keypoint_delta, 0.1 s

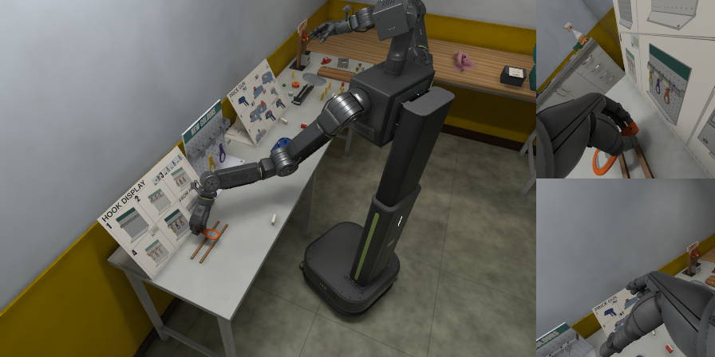R 198 601 1428, -79 54 -29, -30 7 95, 81, tips 13 -10 103, 18 89 104, 3 90 105, -11 90 102, -24 88 86. L -269 1095 833, 0 100 0, 43 0 90, 14, tips 13 -27 104, 20 -52 105, 5 -53 105, -8 -36 47, -18 -35 43. Base. Camera 1154, 0 70 71, 100 0 0

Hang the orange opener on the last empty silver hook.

R500500500500500500500500500 L507491498492500488504500512t502480492i498509497m500510496r500500500l500500500 B500500500
